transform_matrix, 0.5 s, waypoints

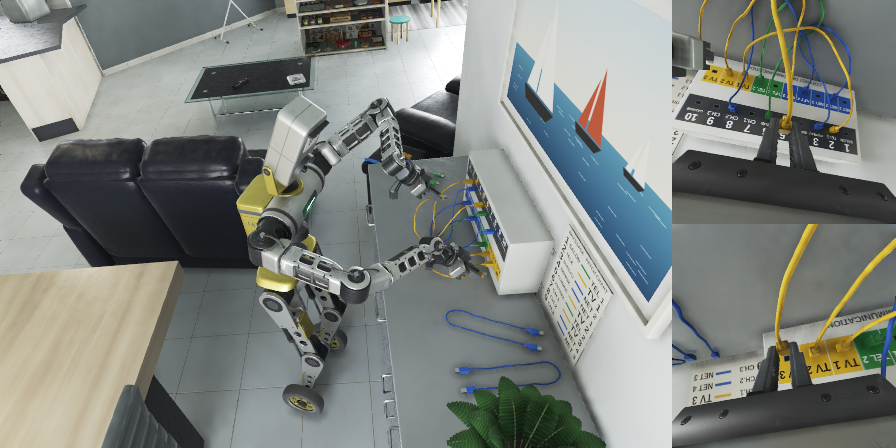R 661 25 1008, 69 24 -68, -34 94 -1, 15. L 498 187 1177, 66 25 -71, -35 94 0, 15. Base. Camera 636 -969 2114, -31 68 -67, 94 33 -10
right matrix: -0.636 -0.338 0.694 0.661 -0.238 0.941 0.240 0.025 -0.734 -0.012 -0.679 1.008; gripper: 0.015
left matrix: -0.665 -0.350 0.660 0.498 -0.248 0.937 0.247 0.187 -0.704 0.000 -0.710 1.177; gripper: 0.015
base: 0.000 0.000 0.000

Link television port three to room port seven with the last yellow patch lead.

right matrix: -0.635 -0.337 0.695 0.688 -0.231 0.941 0.245 0.032 -0.737 -0.005 -0.676 1.011; gripper: 0.000
left matrix: -0.665 -0.350 0.660 0.498 -0.248 0.937 0.246 0.187 -0.704 0.000 -0.710 1.177; gripper: 0.000
